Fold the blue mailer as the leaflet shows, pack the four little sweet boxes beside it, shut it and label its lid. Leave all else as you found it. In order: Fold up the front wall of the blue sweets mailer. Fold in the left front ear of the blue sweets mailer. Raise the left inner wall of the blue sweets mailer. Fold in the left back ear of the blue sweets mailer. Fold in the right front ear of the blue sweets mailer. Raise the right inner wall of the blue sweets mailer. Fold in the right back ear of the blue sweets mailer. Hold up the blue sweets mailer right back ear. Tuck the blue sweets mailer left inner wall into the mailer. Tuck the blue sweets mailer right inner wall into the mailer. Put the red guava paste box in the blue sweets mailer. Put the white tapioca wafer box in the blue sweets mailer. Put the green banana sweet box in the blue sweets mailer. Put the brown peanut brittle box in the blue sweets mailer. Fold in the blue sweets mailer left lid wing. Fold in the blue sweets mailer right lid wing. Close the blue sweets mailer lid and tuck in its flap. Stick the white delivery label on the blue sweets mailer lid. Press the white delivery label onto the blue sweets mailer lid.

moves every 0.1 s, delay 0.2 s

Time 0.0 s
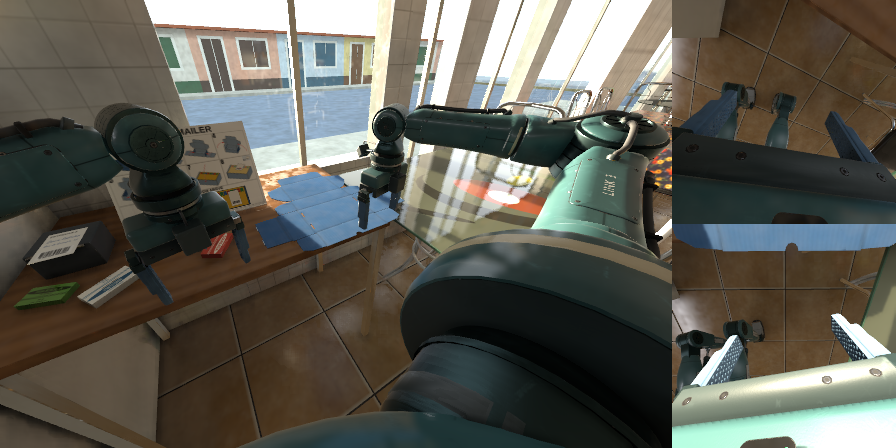C536 R528579366500600499573501569110e593525328 L451570313500600501573500569110e407525252 E457536

hold
B501499500
B503496498
B505492496
B508488495
B511484493
B513480492
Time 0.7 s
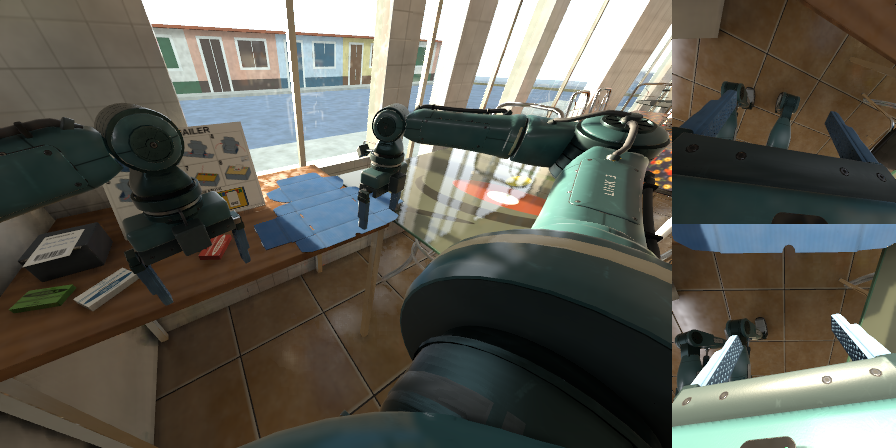C536 R528578366500600499573501569110e593525329 L451570313500600501573500569110e408525253 E457536

B515476490
B517473489
B520470487
B521467486
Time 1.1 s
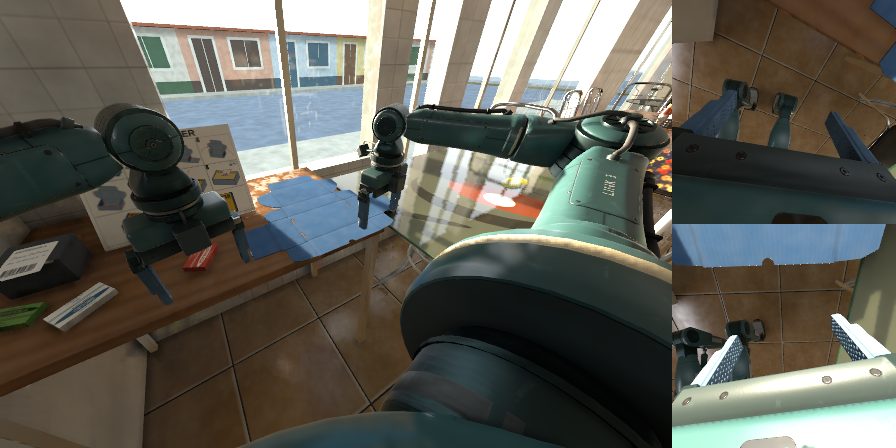C536 R528578366500600499573501569110e594525330 L451570313500600501573500569110e408525255 E457536

B523465485
B524464485
B524463484
B525461484
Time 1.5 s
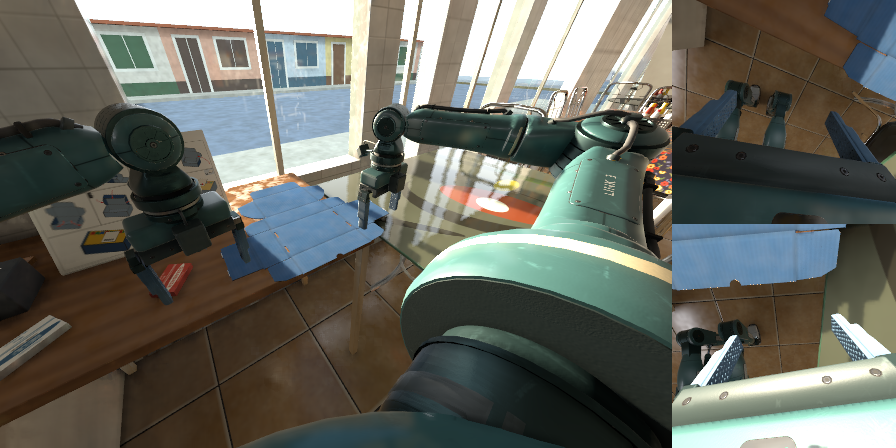C536 R528579366500600499573501569110e594525330 L451570313500600501573500569110e408525255 E457536

B525460483
B525460484
B525461484
B525462484
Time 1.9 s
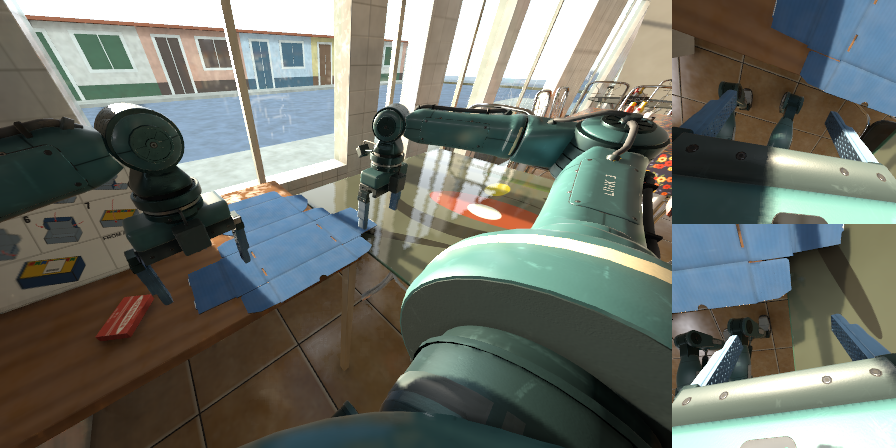C536 R528579366500600499573501569110e594525330 L451570313500600501573500569110e408525255 E457536

B524463484
B523465485
B522467486
B520469487
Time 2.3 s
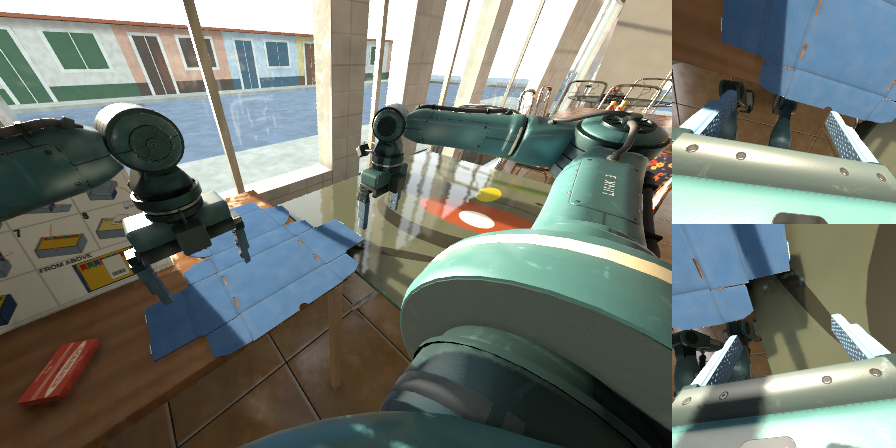C536 R528579366500600499573501569110e594525330 L451570313500600501573500569110e408525255 E457536

B518472488
B516475489
B514478491
B512482493
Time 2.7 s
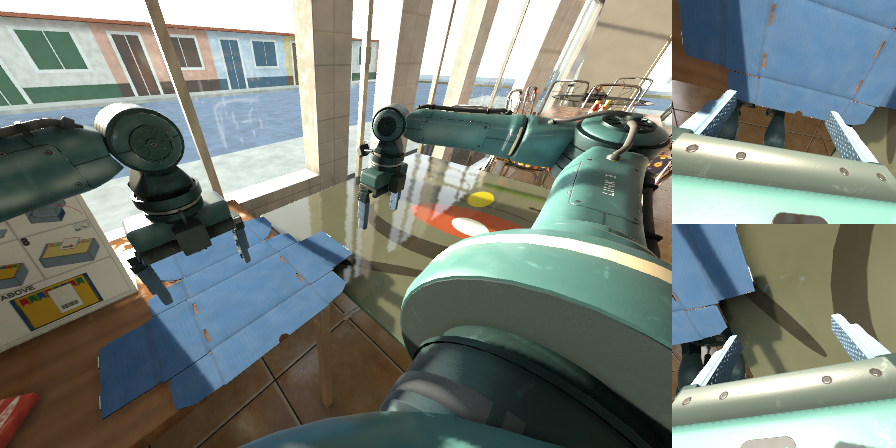C536 R528579366500600499573501569110e593525329 L451570313500600501573500569110e408525254 E457536

B510486494
B507490495
B504494497
hold
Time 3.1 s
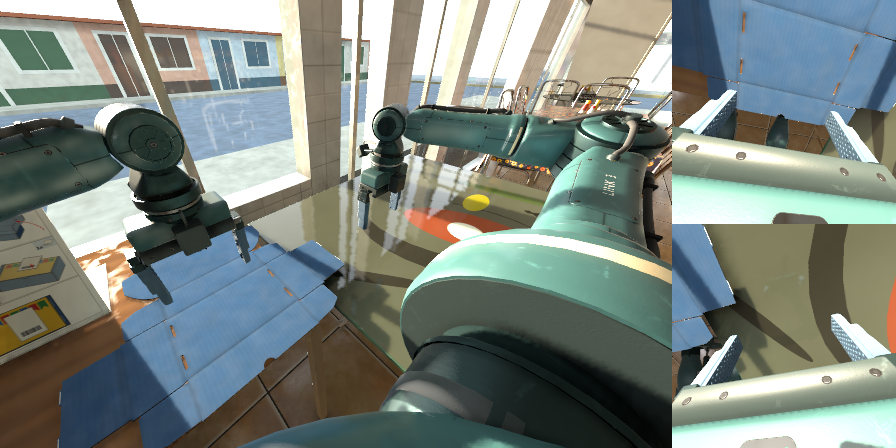C536 R528579366500600499573501569110e593525328 L451570313500600501573500569110e408525253 E457536

hold
hold
hold
hold
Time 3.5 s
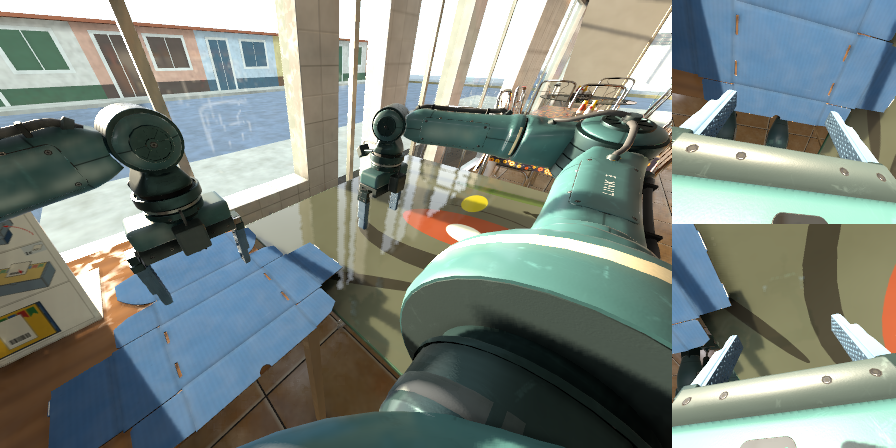C536 R528578366500600499573501569110e593525328 L451570313500600501573500569110e407525252 E457536

E512503
E538511
E572521
E603530
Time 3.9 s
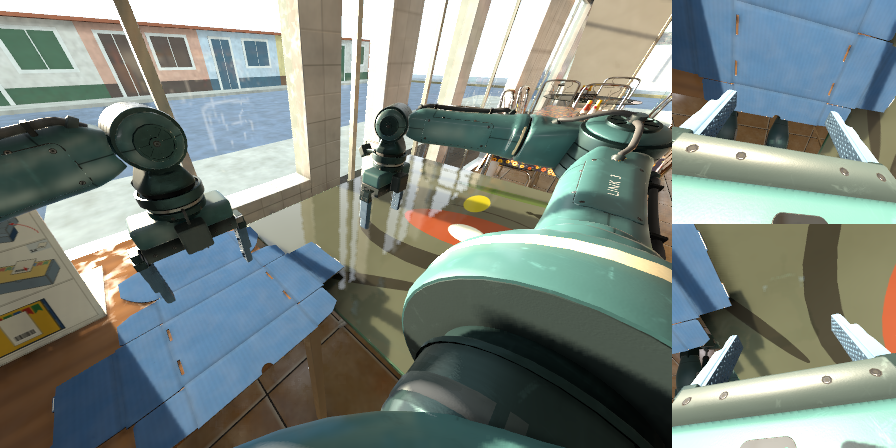C536 R535578365500600499576501565110e597525324 L455569316500600501576500565110e408525257 E459537

E621535
E622535
E604530
E570521
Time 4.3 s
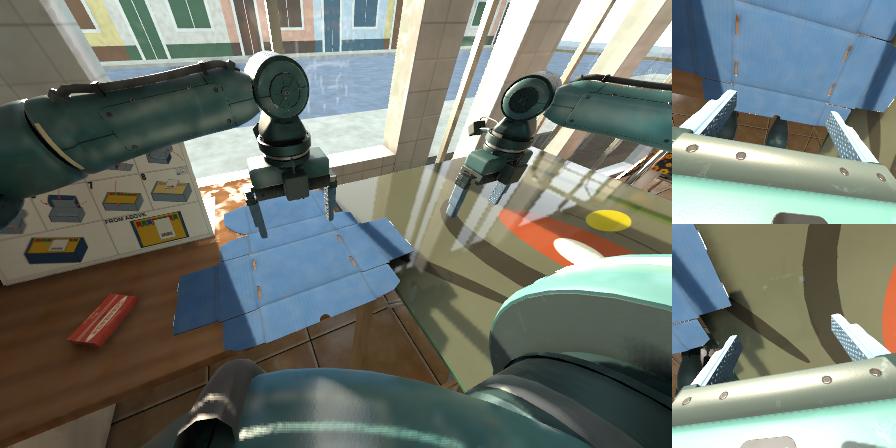C544 R591576338500600499597501525110e629522273 L498567329500600501597500525110e430522297 E486545

hold
hold
hold
hold
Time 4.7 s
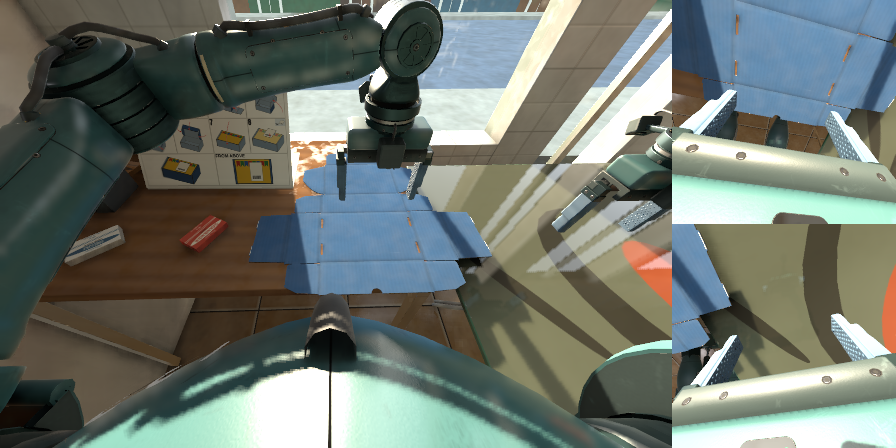C548 R614574314499600499600501501110e635521242 L521566328500600501600500501110e448521313 E500549

hold
hold
L499504497500508500500
L498508494500516501500
L498509492501519501500
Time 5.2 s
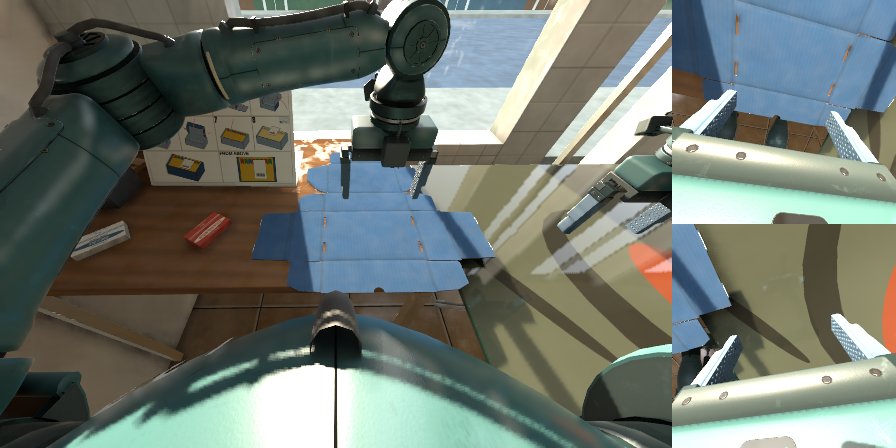C548 R614574314499600499600501500110e635521242 L522566328500600501600500496110e448521314 E500549

L498509492501519501500
L498509492501519500500
L498510492500519500500
L498509493500519501500
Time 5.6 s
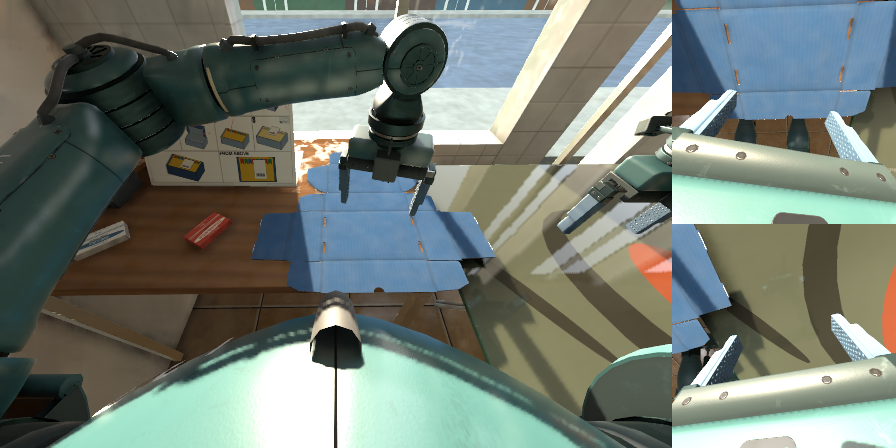C548 R614574314499600499600501500110e635521242 L521570324499600502595501468110e447524314 E500549

L498509493501519501500
L498509492501519501500
L498510492500519501500e496501500
L498509493500519501500e496501500
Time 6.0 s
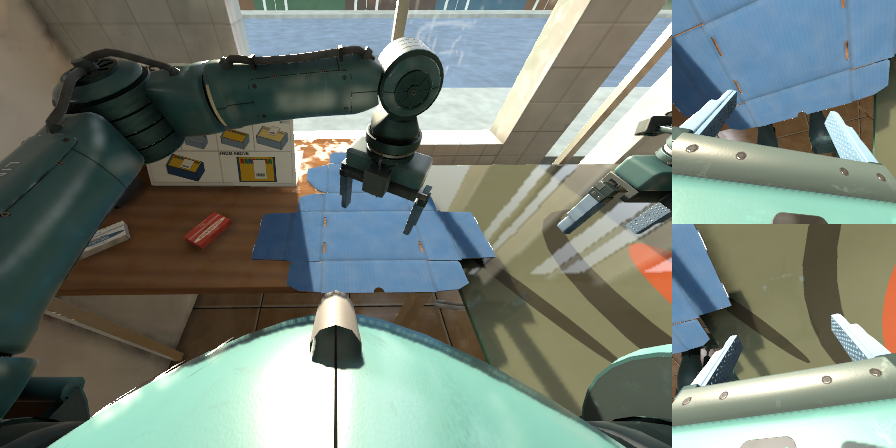C548 R614574314499600499600501500110e635521242 L520574321499600503582503443110e446527315 E500549

L498509493501519500500
L498509492501519500500
L498509492500519501500
L499509493500519501500
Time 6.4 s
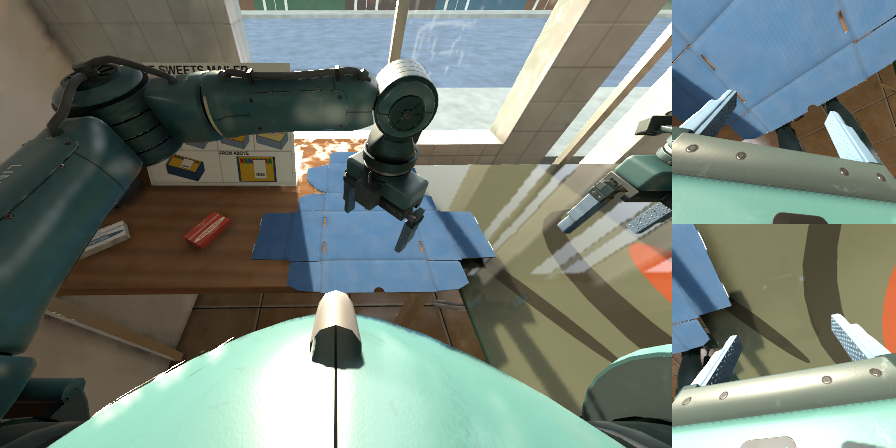C548 R614574314499600499600501500110e635521242 L519578318499600505563504422110e444528315 E500549

L499510492500519501500
L498510492501519501500
L497509492501519500500
L498509493501519500500
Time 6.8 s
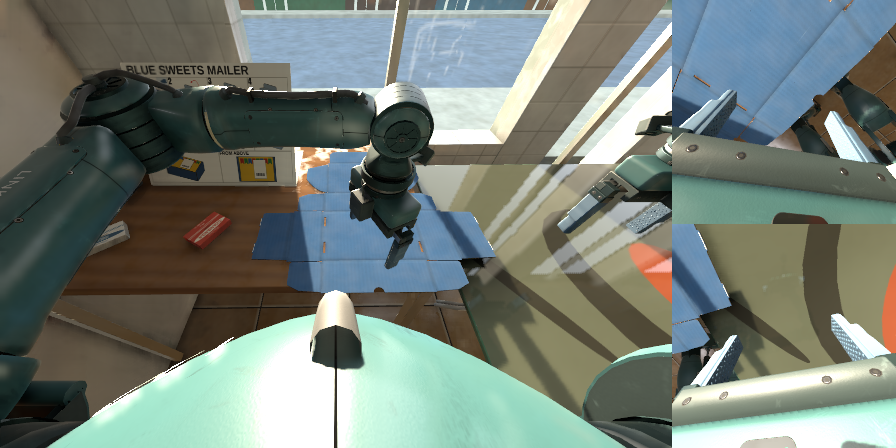C548 R614574314499600499600501500110e635521242 L518582315499600506538506408110e444530315 E500549

L498509493500519501500
L498509492500519501500
L498509493500517501500
L499505495500511500500
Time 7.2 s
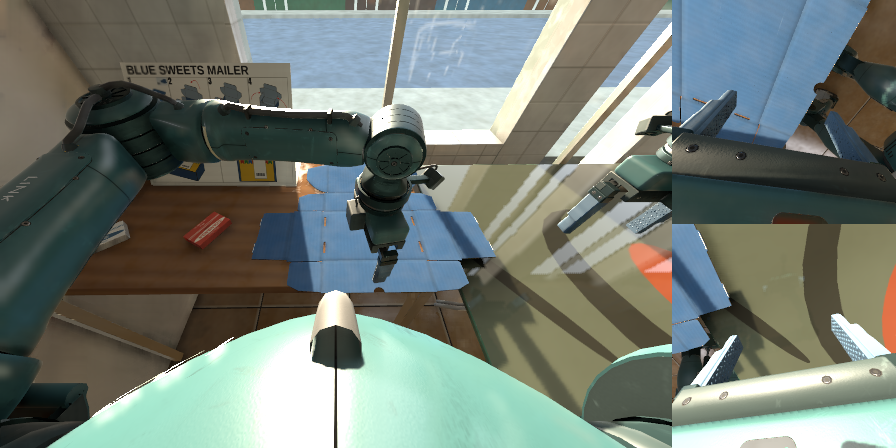C548 R614574314499600499600501500110e635521242 L517586312500600507511507401110e443533315 E500549

hold
L500500500
hold
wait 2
R500501500500501501500
